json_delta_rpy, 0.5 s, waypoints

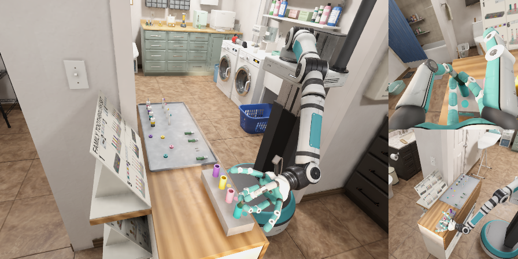R 675 576 123, 99 8 -10, -7 -36 -93, 21, tips 0 -17 145, 89 -29 145, 12 15 146, -13 16 146, -89 -29 145. Base. Camera 1023 910 632, -36 -77 -53, -93 37 9

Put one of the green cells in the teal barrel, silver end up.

{"arm": {"position": {"x": 0.3, "y": -5.3, "z": -4.7}, "rotation": {"roll": 10.7, "pitch": 1.6, "yaw": 0.2}, "grip": 0.04, "thumb": {"thumb_x": 0.0, "thumb_y": 1.5, "thumb_z": -1.2}, "index": {"index_x": 0.4, "index_y": 0.0, "index_z": -0.3}, "middle": {"middle_x": -6.9, "middle_y": -1.1, "middle_z": -1.9}, "ring": {"ring_x": 6.9, "ring_y": -2.1, "ring_z": -2.4}, "little": {"little_x": -0.8, "little_y": -0.4, "little_z": -0.6}}, "base": {"forward": -0.1, "left": 0.0, "turn_left": 0.0}}
